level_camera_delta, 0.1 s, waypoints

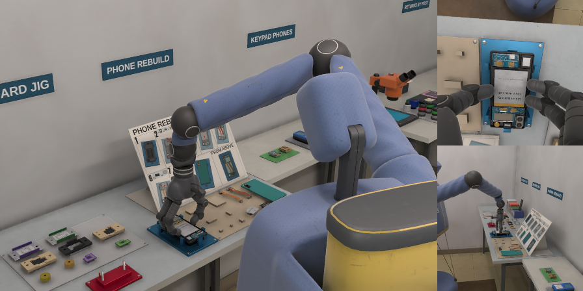R -97 899 1456, 0 100 0, -73 0 -69, 53, tips 0 -38 163, 15 37 165, -15 37 165. Base. Camera 935, 0 40 92, 100 -1 0

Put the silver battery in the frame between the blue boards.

R501497500501499500501t500500498i500498497m500498497 B500501500
